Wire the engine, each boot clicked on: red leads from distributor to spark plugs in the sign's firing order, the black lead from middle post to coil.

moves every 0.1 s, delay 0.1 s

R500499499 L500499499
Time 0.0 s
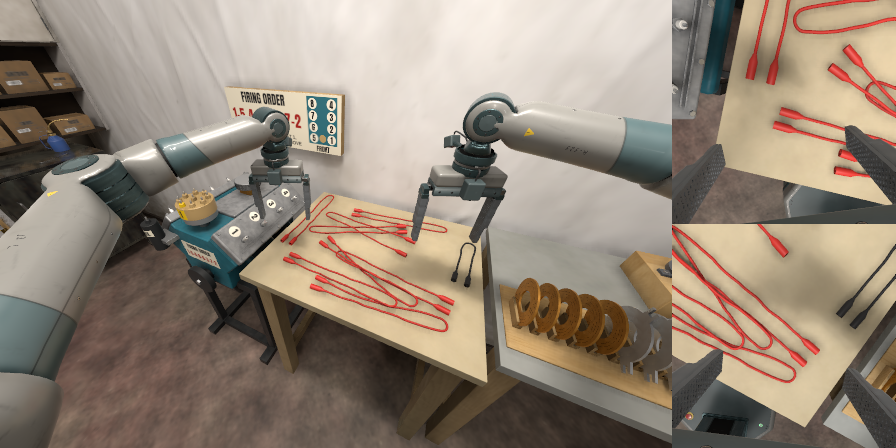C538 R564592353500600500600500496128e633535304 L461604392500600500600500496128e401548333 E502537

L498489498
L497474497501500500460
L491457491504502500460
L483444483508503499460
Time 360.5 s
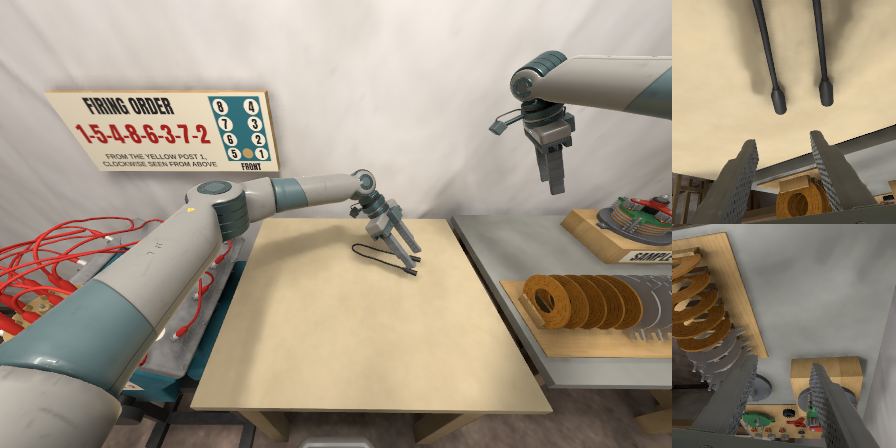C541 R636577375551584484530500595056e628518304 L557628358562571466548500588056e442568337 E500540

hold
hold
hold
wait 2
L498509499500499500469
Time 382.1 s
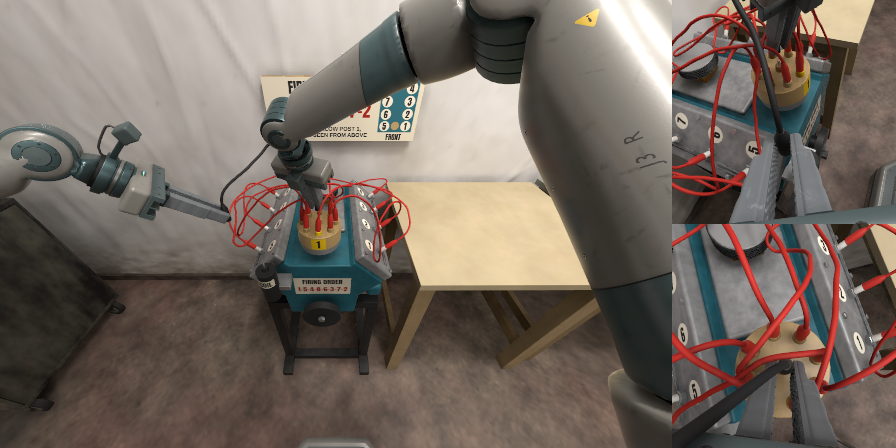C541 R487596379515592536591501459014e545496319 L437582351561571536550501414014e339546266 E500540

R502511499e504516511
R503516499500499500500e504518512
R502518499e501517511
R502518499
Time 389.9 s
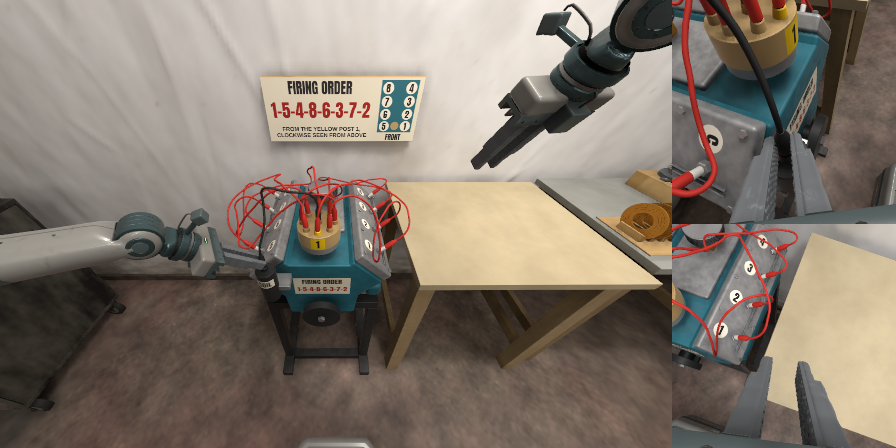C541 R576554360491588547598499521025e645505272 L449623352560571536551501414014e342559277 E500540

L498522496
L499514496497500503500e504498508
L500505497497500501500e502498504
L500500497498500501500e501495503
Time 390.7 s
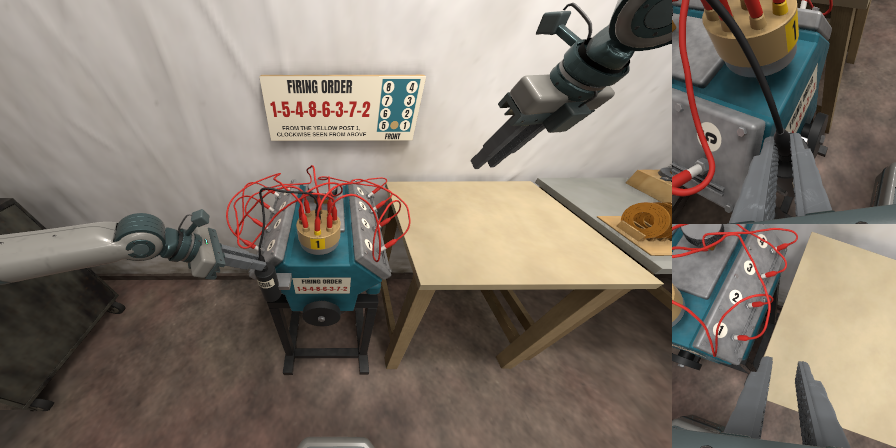C541 R576554360491588547598499521025e645505272 L449623351560572536551500414014e342557276 E500540

L501496497500500500500
hold
hold
hold
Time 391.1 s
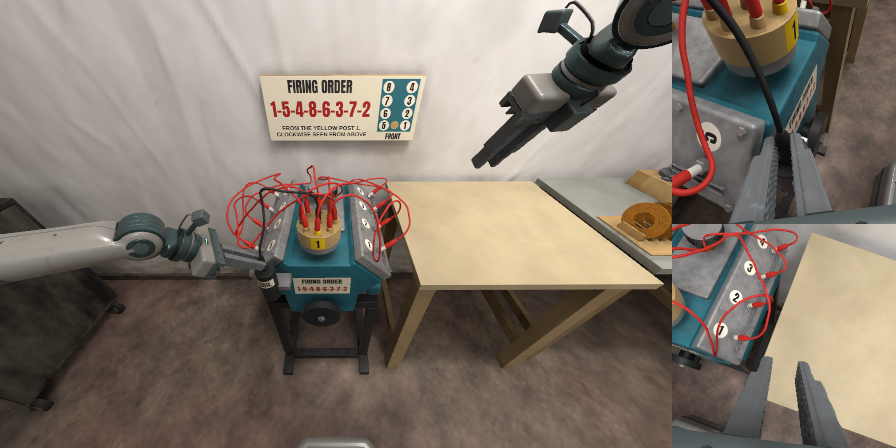C541 R576554360491588547598499521025e645505271 L449623351560572536551500414014e342557276 E500540

L500499498500500500500
hold
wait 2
L500499499500500500500
hold
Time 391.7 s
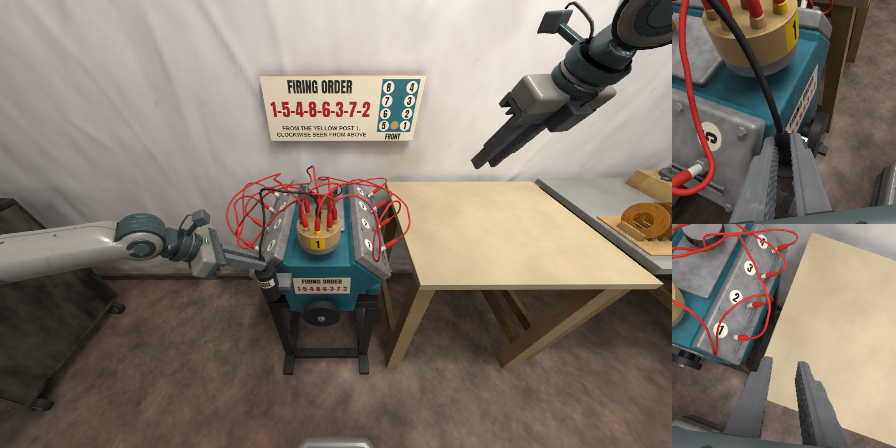C541 R576554360491588547598500521025e645505272 L449623351560572536551501414014e342557277 E500540

hold
hold
L500499499500500500511
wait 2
L496492496
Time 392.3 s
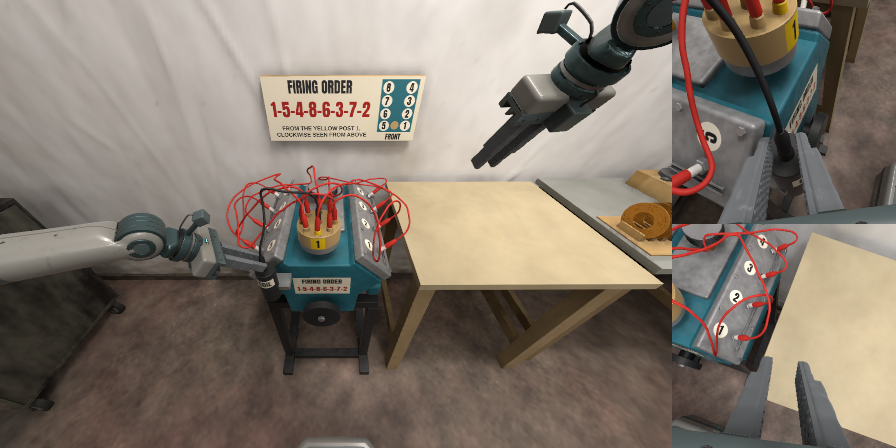C541 R576554360491588547598499521025e645505272 L449623351560572536551500414025e342557277 E500540

L489482491500501499500
L481468486
L474455481
L470443480
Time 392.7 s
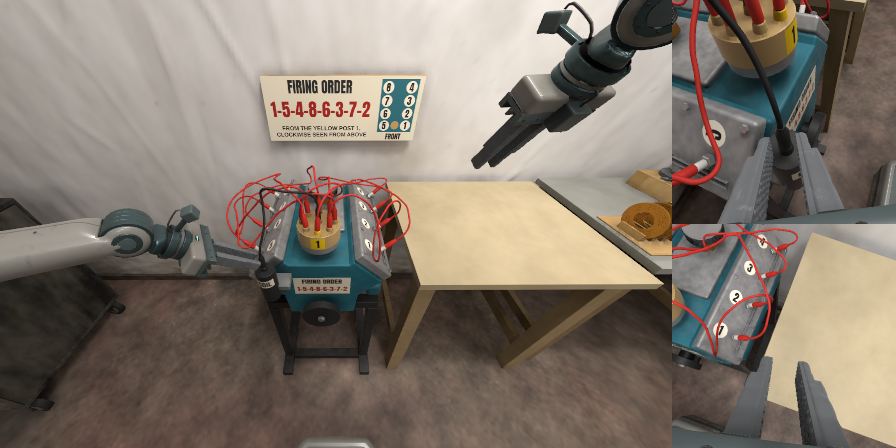C541 R576554360491588547598500521025e645505272 L444616348560571536551500414025e339555269 E500540

L470432480500500500500
L472425484500498501500
R501500499500500500540 L476420489499495502540
R501500499500500500540 L480419499497488504540e500477496
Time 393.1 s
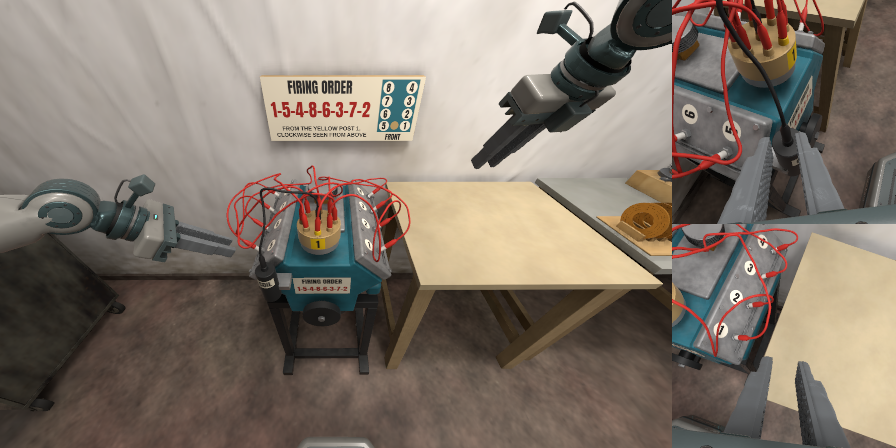C541 R576554360491588547598500521027e645505272 L436597344560571536552501414026e336552260 E500540

R501499499500500500540 L482420510495478506540e507468515
R501499499500500500525 L485426521492469508525e514458533
L488434529490462509500e522450547
L491444533489459508500e530446554
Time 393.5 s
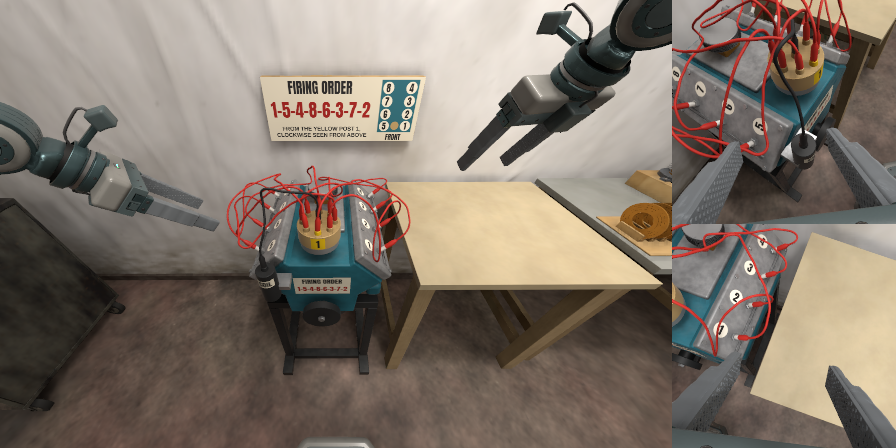C541 R576554360491588547598499521090e645505272 L430572348543579545573499432090e339541265 E500540

L493450532489459508500e535444554
L495458528490463506500
L496464523491468505500
L497474516494477503500
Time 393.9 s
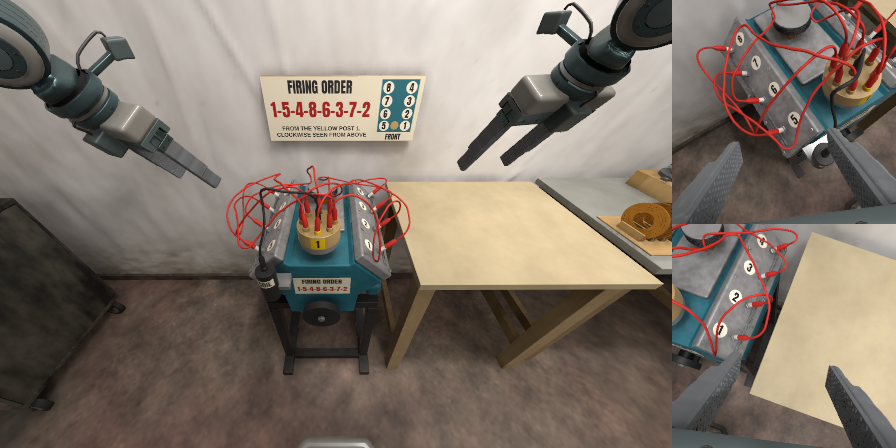C541 R576554360491588547598499521090e645505272 L428558357517586547594499467090e349525279 E500540

L498484509496486502500
R499499499
hold
L499499499
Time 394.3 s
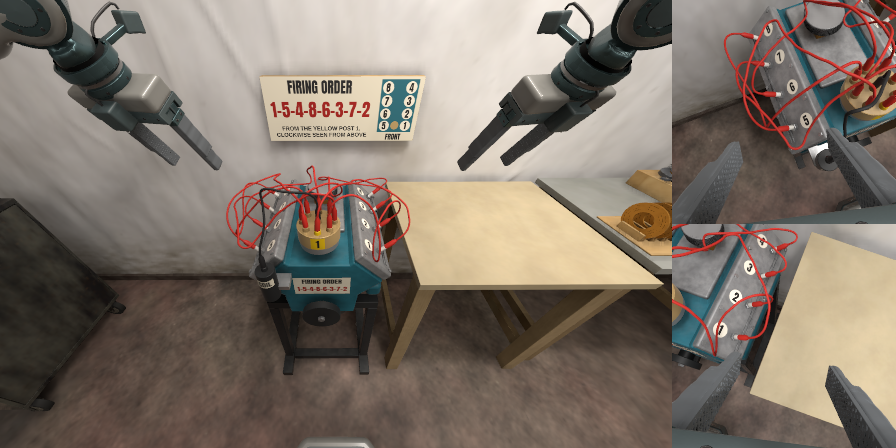C541 R576554360491588547598499521090e645505272 L427554360510588546598500479090e353520284 E500540

hold
hold
hold
hold
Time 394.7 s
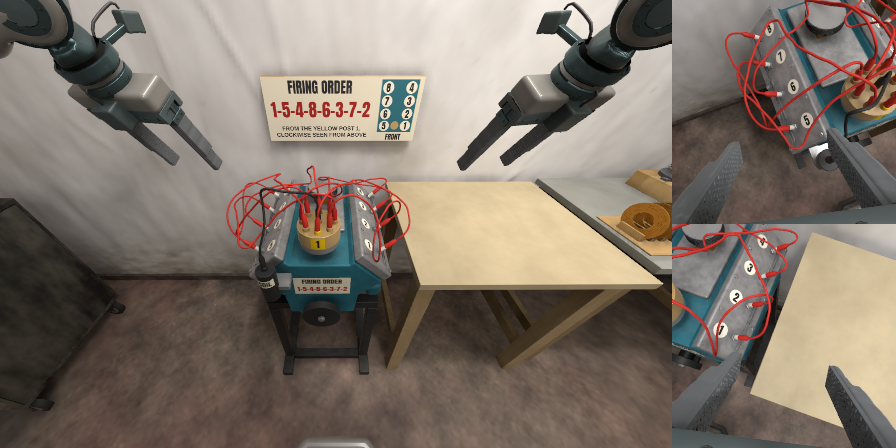C541 R576554360491588547598500521090e645505272 L427554360510588546598500479090e353520284 E500540

L500500499
hold
hold
hold
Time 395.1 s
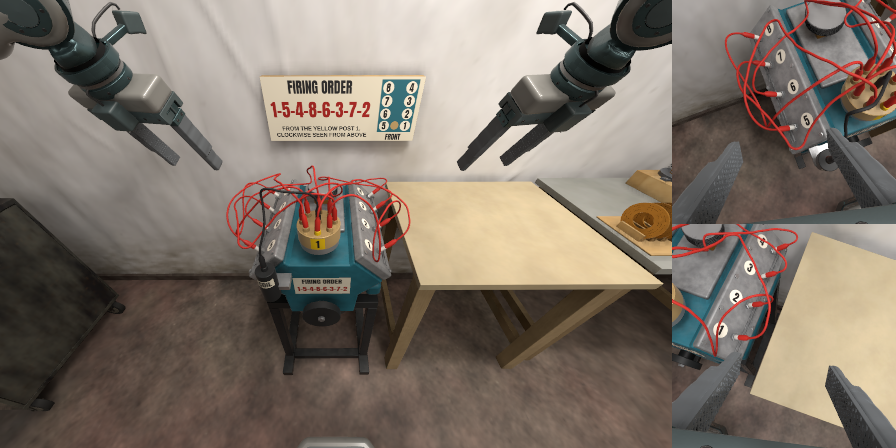C541 R576554360491588547598499521090e645505272 L427554360510588546598500479090e353520284 E500540

done
